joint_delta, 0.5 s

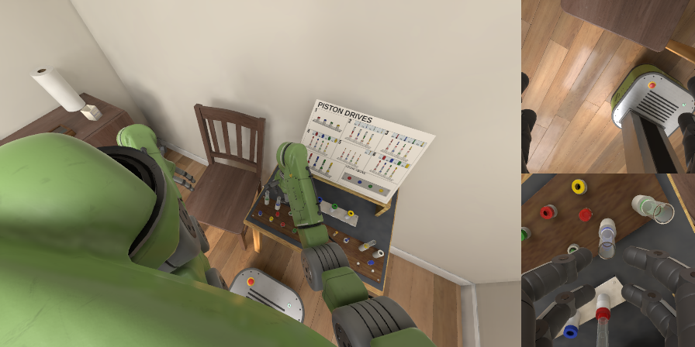R joints -40 24 11 75 125 142 108, 457 120 119, 0 0 -100, 55 83 0, 24, tips 18 -20 146, 18 20 147, -18 19 147, -18 -20 147. L joints 60 -36 88 59 57 -143 117, 259 504 185, 0 0 -100, 51 -86 0, 126, tips 18 74 147, 18 -74 147, -18 -74 147, -18 74 147. Torso joints 756. Base. Camera 95 35 822, 49 26 -84, 47 -88 0

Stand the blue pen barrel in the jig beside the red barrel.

R500504475495538448537491t500504500i500495500m500495500r500506500 B500500500
